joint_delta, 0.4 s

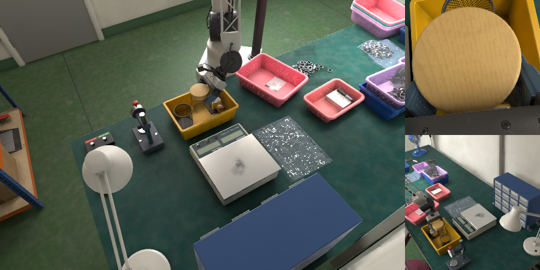R joints -18 -22 46 126 -85 41 -44, 513 28 139, 52 -52 -67, -71 -70 0, 83. Camera 1351 306 994, -58 -20 -79, -28 96 -4

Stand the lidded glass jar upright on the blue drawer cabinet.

R494490384524612524354483
